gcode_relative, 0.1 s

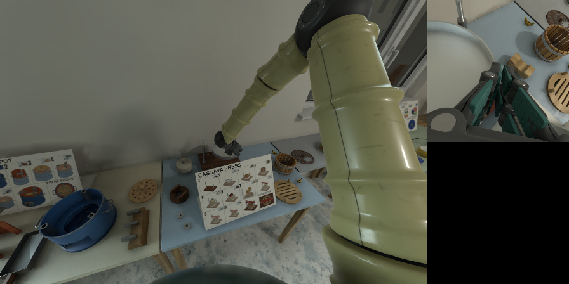R 767 -254 217, 43 -52 -74, -76 -65 2, 4. Base. Camera 137 -12 779, 79 -11 -60, -14 -99 0

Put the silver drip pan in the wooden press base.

G91 G1 X9.7 Y5.4 Z-18.7 A-0.1 B-0.1 C-0.5 S0.0
